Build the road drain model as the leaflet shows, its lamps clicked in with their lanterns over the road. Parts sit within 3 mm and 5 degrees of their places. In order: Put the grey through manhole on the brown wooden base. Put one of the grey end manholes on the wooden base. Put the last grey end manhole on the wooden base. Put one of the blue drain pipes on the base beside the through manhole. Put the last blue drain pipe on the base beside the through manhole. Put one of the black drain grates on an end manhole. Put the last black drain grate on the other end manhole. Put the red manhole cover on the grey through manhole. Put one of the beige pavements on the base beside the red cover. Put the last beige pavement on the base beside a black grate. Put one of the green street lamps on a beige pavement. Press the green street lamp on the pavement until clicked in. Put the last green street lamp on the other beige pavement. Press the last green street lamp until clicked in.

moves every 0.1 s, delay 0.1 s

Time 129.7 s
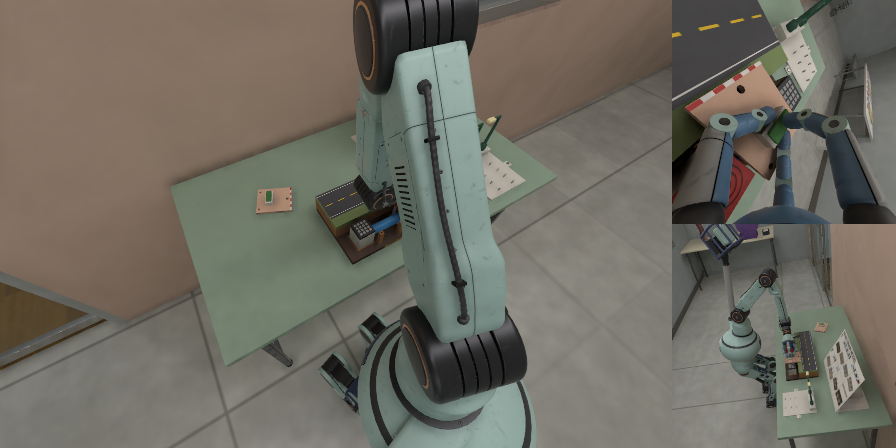C557 R564648380573551545567458438016t500480646i507503641m482510646e516531332

R501506500
R501498500
R500495500t500510496i499499499m509489495
Rt500511495i499501499m509488494
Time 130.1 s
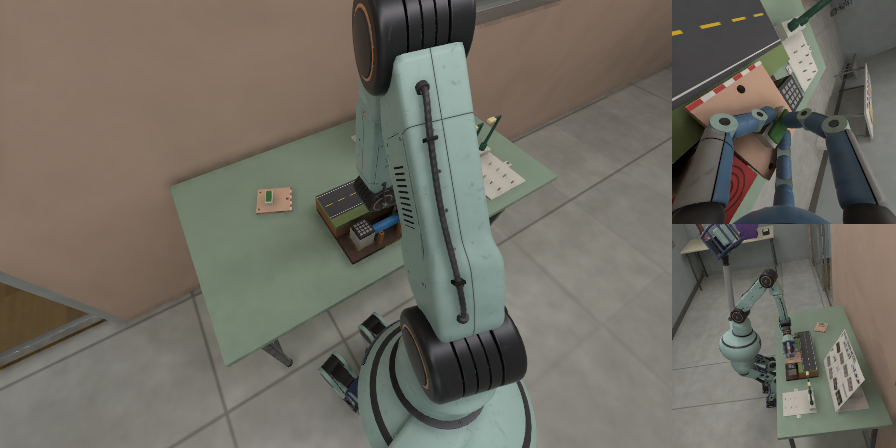C557 R564648380573551545567459438016t500480646i508503641m482510646e516531332

hold
hold
Rt500512494i499499500m510489494
R500499500
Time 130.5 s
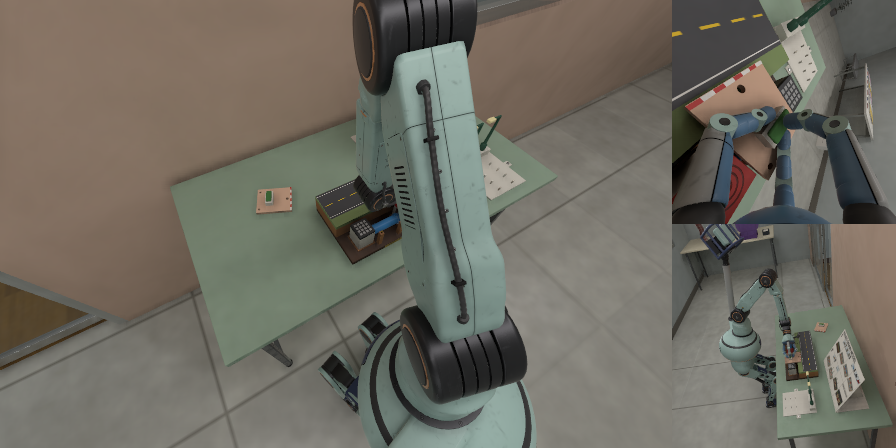C557 R564648380573551545567459438016t500480646i507504640m482510646e516531332

R501496500501499500500
R501494500t500510495i499500500m509488494
R500496499501500501500
R500501500
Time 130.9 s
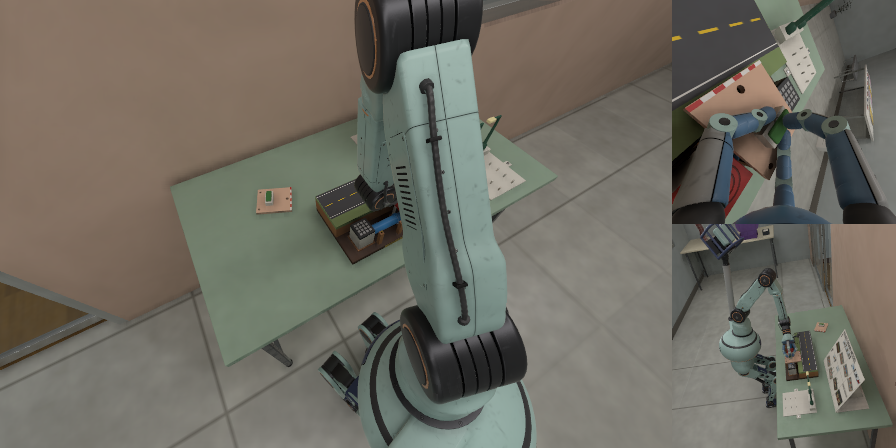C557 R564647380573551546567460438016t500480646i507504641m482510646e516530331

R500504500
R500506500
R500506500
R500499500
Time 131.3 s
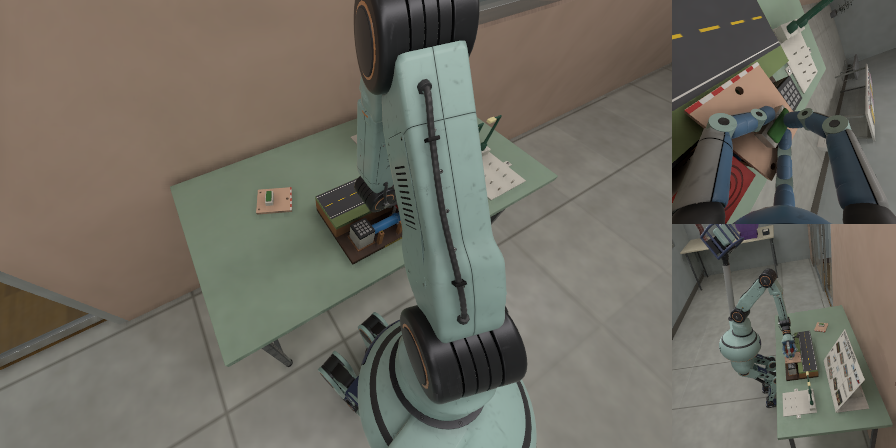C557 R564648380573551546567460438017t500480646i509504641m485511645e516531332

Rt500512495i496499498m505488495
hold
hold
hold
hold
